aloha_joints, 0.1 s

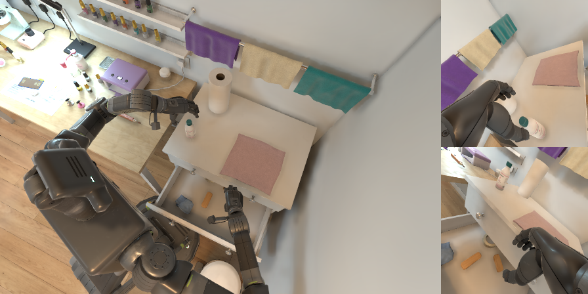R joints 57 75 -90 122 53 -22 21, 359 -213 321, 2 17 -98, 75 65 13, 60, tips 15 12 125, 21 86 125, 4 88 125, -12 86 122, -28 88 109. L joints 49 38 -33 129 47 -90 32, 447 126 539, 18 -10 -98, -88 44 -20, 81, tips 15 1 125, 21 -95 125, 4 -96 125, -12 -97 122, -28 -99 105. Torso joints 291. Base. Camera 148 -302 1397, 33 25 -91, 69 -73 5
[0.858, 0.668, -0.568, 2.258, 0.817, -1.567, 0.556, 0.85, 0.015, 0.001, 0.125, 0.021, -0.095, 0.125, 0.004, -0.096, 0.125, -0.012, -0.097, 0.122, -0.028, -0.099, 0.105, 0.988, 1.306, -1.569, 2.133, 0.930, -0.386, 0.359, 0.62, 0.015, 0.012, 0.125, 0.021, 0.086, 0.125, 0.004, 0.088, 0.125, -0.012, 0.086, 0.122, -0.028, 0.088, 0.109, 0.291, 0.000, 0.000, 0.000]

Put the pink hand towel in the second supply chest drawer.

[0.903, 0.506, -0.702, 2.177, 0.618, -1.647, 0.701, 0.73, 0.015, -0.011, 0.126, 0.021, -0.090, 0.126, 0.004, -0.092, 0.125, -0.012, -0.090, 0.122, -0.027, -0.091, 0.108, 1.106, 1.362, -1.553, 2.100, 1.184, -0.443, 0.234, 0.61, 0.015, 0.009, 0.125, 0.021, 0.085, 0.125, 0.004, 0.086, 0.125, -0.012, 0.086, 0.122, -0.028, 0.088, 0.109, 0.291, 0.000, 0.000, 0.000]
